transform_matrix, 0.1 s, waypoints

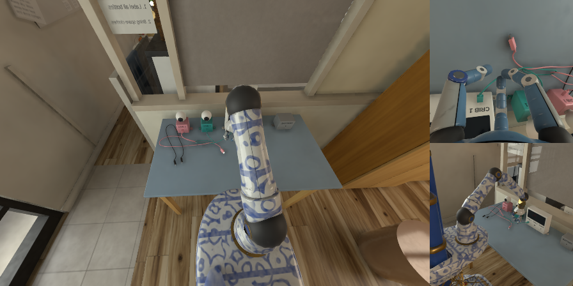R 568 12 85, 0 20 -98, 39 90 18, 13, tips 0 -27 147, 7 4 147, -8 4 147. Base. Camera 14 144 786, 60 -5 -80, -9 -100 0
matrix: -0.919 0.393 -0.002 0.568 0.385 0.901 0.200 0.012 0.080 0.183 -0.980 0.085; gripper: 0.013; thumb: 0.000 -0.027 0.147; index: 0.007 0.004 0.147; middle: -0.008 0.004 0.147
base: 0.000 0.000 0.000

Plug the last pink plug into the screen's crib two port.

matrix: -0.987 -0.076 -0.138 0.556 -0.090 0.991 0.100 0.027 0.129 0.111 -0.985 0.082; thumb: 0.000 -0.026 0.147; index: 0.007 0.004 0.146; middle: -0.007 0.004 0.146
